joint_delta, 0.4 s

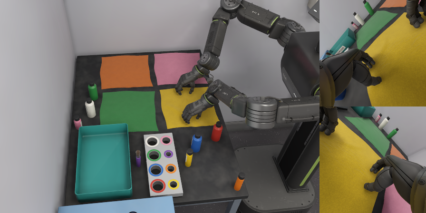R joints 103 46 -126 115 -136 54 -89, 528 -177 13, 1 0 -100, 100 0 1, 38, tips 12 14 105, 18 62 105, 3 66 106, -10 52 102, -23 55 92. L joints 99 12 -120 100 53 -65 104, 526 -15 12, 0 0 -100, -100 0 0, 37, tips 13 -14 104, 18 -65 105, 4 -61 105, -10 -59 102, -23 -60 92. Torso joints 611. Base. Camera 806 916 1107, -10 -68 -73, -99 11 3

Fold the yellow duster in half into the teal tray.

R498499499497502498499489t501510499i500497500m500497499r500507500l500506500 L496499499498499501501463t503461488i499525494m500518497r500507500l500507500 B500500500
